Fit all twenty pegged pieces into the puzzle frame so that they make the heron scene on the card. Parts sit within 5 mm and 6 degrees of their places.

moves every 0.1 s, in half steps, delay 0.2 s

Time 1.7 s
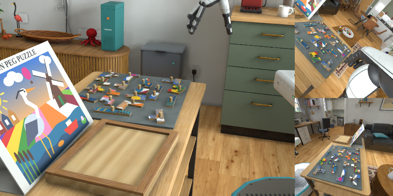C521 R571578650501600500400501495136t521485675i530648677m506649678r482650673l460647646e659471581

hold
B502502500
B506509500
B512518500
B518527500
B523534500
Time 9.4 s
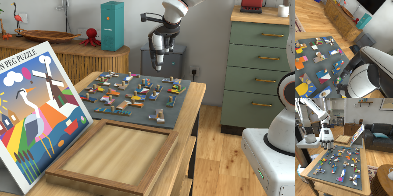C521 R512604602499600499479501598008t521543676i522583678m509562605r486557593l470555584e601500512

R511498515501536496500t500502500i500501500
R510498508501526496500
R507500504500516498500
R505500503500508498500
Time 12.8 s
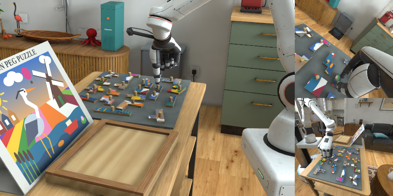C521 R515620609500600500521500598004t522548677i523584678m509562606r486557594l470555585e587505522

R502510498
R502510500
R500510500
R500510498
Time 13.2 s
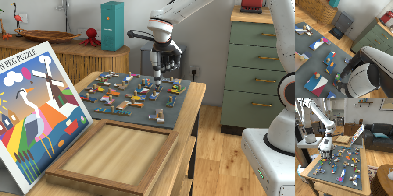C521 R516622609500600500521500598004t522548677i523584678m509562606r486557594l470555585e586506523

R500508498
R502506498
R502504498
R502504500
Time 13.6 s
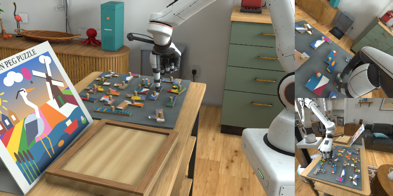C521 R516625610500600500520500598004t522548677i523584678m509562606r486557594l470555585e585506524

R500504500
R500504500
R500504498
R502504498
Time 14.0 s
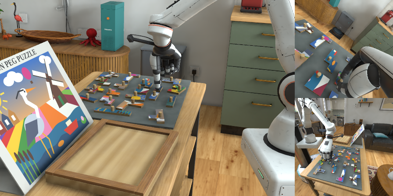C521 R516626610500600500520500598004t522548677i523584678m509562606r486557594l470555585e585507524

R502504498
R500498498
R500498498i499501500
Ri499501500
hold
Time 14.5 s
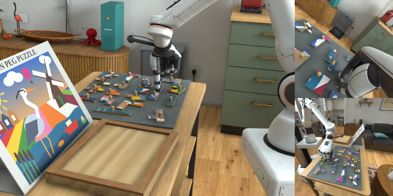C521 R516626609500600500520500598003t522548677i523584678m509562606r486557594l470555585e585507524

hold
hold
R502496500
Ri500502500
R500496498i500501500
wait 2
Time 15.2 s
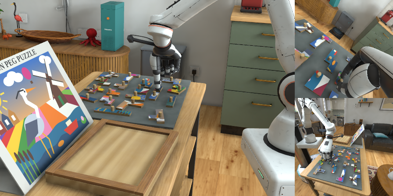C521 R516626610500600500520500598004t522548677i522584678m509562606r486557594l470555585e585507524

hold
Rt500505500i500496500
hold
Rt500505500
Rt500501500i500499500
Rt500504499i501496499m500500497r500500497l500501497
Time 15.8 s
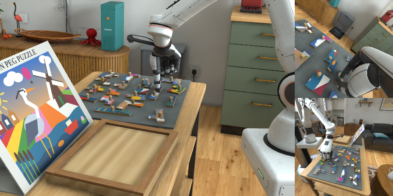C521 R516626609500600500520500598000t522551677i522582678m509562606r486557594l470555585e585507524

Rm500499495r500500496l501500496
Rt500505498i501495498r500500496l501500496
Rm500500495r500500496l501501496
R502494500m500500496r500500496l500501497
R502486500i500496499m500500496r500501497l500501497
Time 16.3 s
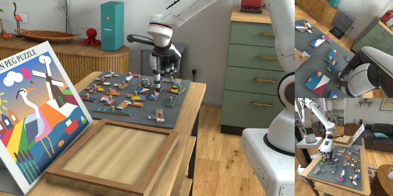C521 R516626609500600500520500598000t522552677i523581678m509562602r486557591l470556582e585507524

R500476498m500501497r499501497l500501498
R500464498
R502466498
R502478498
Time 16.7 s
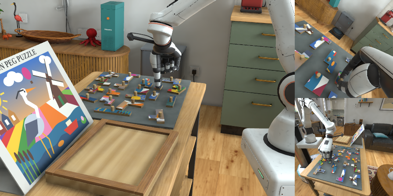C521 R516623609500600500520500598000t521552676i523581678m509562597r486558586l470557578e586506523

R500490500
hold
hold
R502498498
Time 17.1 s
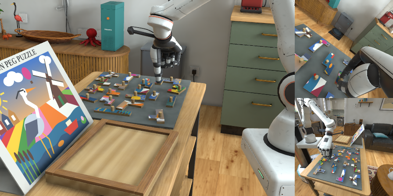C521 R516618609500600500520500598000t521552676i523581678m509563596r486558585l469557577e588505522

hold
R502496490
R501490476
R500488453500502500500
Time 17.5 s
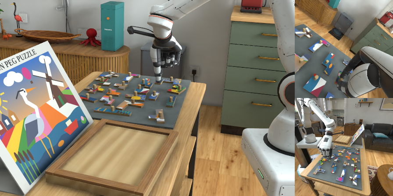C521 R516618609500600500520500598000t521552676i523581678m509563596r486558585l469557577e588505522

R499490430
R500494410500504500500
R502496392
R500500383498502500500
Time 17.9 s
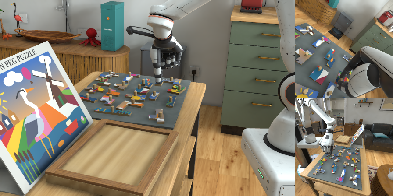C521 R516616598500600500522500598000t521552676i523581678m509563596r486558585l469557577e591503517

R499500377498504500500
R501500379
R501500377496502499500
R500500381496504499500
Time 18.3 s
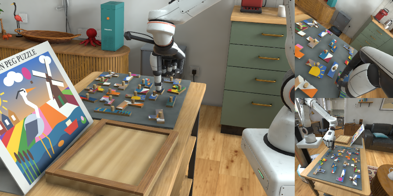C521 R516616576499600502524499597000t521552676i523581678m509563596r486558585l469557577e597501509

R500498381
R500492381494502499500
R501486379494504499500
R500482381
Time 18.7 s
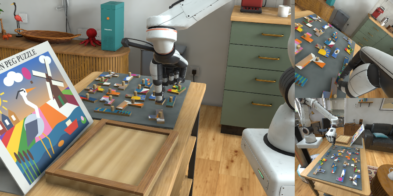C521 R516615547499600502527498596000t521552676i523581678m509563596r486558585l469557577e601500504

R501482379496502499500
R500486381494502499500
R498492381494504499500
R499500387
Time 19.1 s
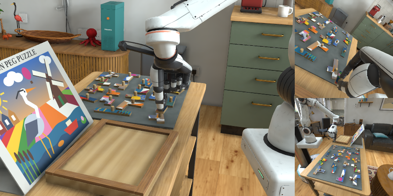C521 R516612525499600502529498596000t521552676i523581678m509563596r486558585l469557577e602499500

R500504400497502497500
R502508420t502504499i501495499r500501499
R500516445496502499500
R499522467
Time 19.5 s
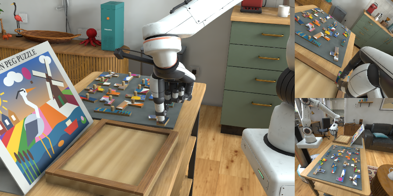C521 R516611501500600502531498595000t521552676i523581678m509563596r486558585l469557577e597500496

R501526486
R500522498
R502514502
R500506502
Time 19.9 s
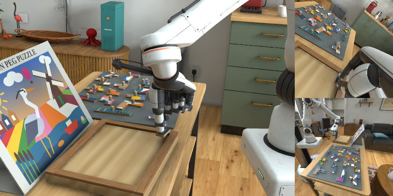C521 R516617492500600501532499595000t523552676i523581678m509563596r486558585l469558577e593502493

Rt499505499m500500499
hold
hold
R502498502498496500500
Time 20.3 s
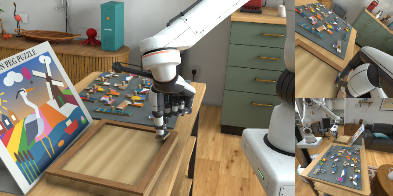C521 R515618493500600501532499595000t522552677i523581678m509563596r486558585l469558577e592502493

R501500506498486500500
R500502508500484502500
R501506504
R502508502
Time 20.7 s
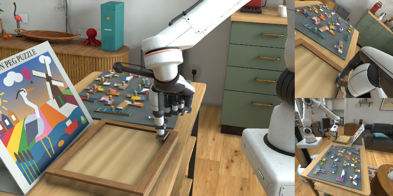C521 R515618493500600500526500597000t522552677i523581678m509563595r486558585l469558577e594501493

R500508500
R502506502
R505504503
R507504504
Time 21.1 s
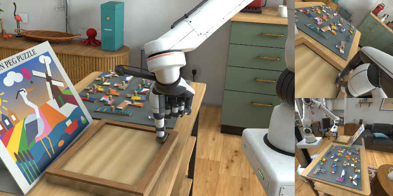C521 R515620493499600500524500597000t522552677i523581678m509563595r486558585l469558577e594501493

hold
R502502502
R502502502
hold
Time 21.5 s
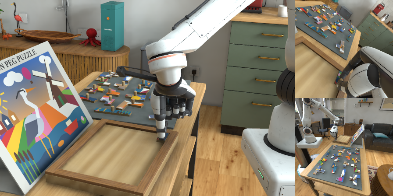C521 R516621494499600500524500597000t522551677i523581678m509563595r486558585l469558577e594501494

R502498502
hold
hold
hold
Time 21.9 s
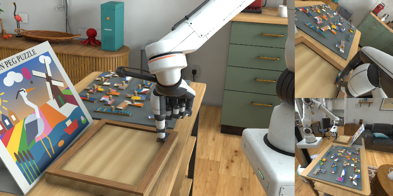C521 R516621494499600500524500597000t522551677i523580678m509563595r486558585l469558577e594501493

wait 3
R502498500500502498500
R504498501500504498500
R503500503500506500500
R502500502500504500500
R502502502
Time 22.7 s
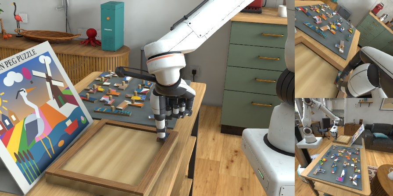C521 R516621494500600500526500597000t522551677i523580678m509563595r486558585l469558577e593502493

hold
Rt501506499i500497499
hold
hold
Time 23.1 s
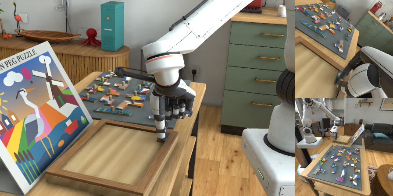C521 R516621494500600500527500596000t522551677i523580678m509563595r486558585l469558577e593502493

Rt501504499i500499500
Rt500501500i500499500
Rt500499500i500501500
Rt500498500i500502500
Rt500498500i500503500
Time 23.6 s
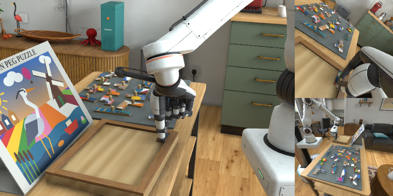C521 R516621494500600500527500596000t522550678i523580678m509563595r486558585l469558577e593502493

Rt500498500
hold
Rt500500499i500502500m500500503r500500503l500499502
Rr500501504l501498504
Ri499502500m500500503r500501505l501498506
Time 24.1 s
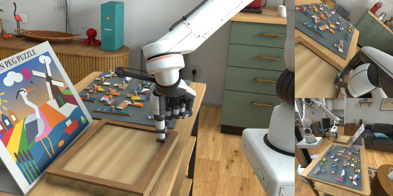C521 R516621494500600500527499596004t522547678i523582678m509563595r486558585l469558577e593502493

Rt499501500i499501500m500500503r500500503
Rm500500503r500500503
Rm500500503r500499502l500500502
Rm500500503r500499502
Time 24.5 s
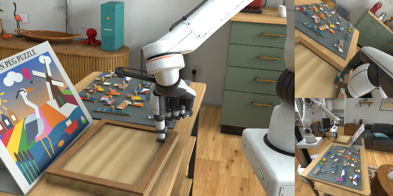C521 R516621494500600500527500596004t522548677i522584678m509563599r486559590l470555583e593502493

R500496500m500500503
R502488500r500499502
R501480504m500499502
R499470512
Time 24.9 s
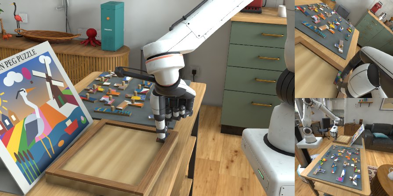C521 R516621494500600500527499596004t521549677i522584678m509563603r486558592l469555585e593502493

R495468532
R490478563
R487490593
R483498611500498500500
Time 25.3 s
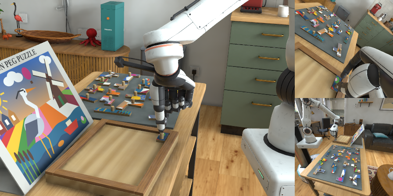C521 R516616497500600500527500596003t521549677i522584678m509562605r486557594l470555585e596501495

R481502621
R481508621502498500500
R481512621504498501500
R480508623
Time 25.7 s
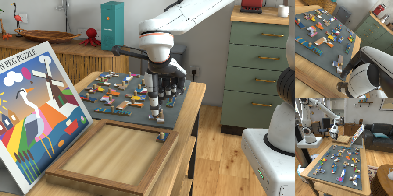C521 R511615522501600498526501597003t521549677i522584678m509562605r486557594l470555585e597500499

R481506619503498503500
R481504619
R483502619504498501500
R481500619506498501500
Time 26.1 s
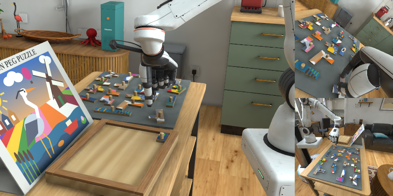C521 R507617548501600498524502597003t521549677i522584678m509562605r486557594l470555585e593501504

R480500623506498501500
R481502621504498501500
R481502619503498503500
R480502623503498503500
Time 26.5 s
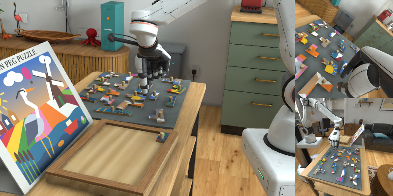C521 R503617574501600499523501597003t521549677i522584678m509562605r486557594l470555585e587504511

R482500615504498501500
R485500595
R490502574503498503500
R493506548
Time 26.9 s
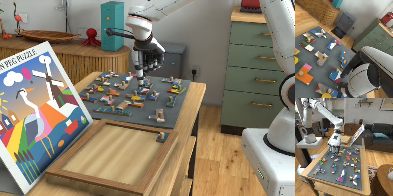C521 R499618599502600499521501598003t521549677i522584678m509562605r486557594l470555585e579508521

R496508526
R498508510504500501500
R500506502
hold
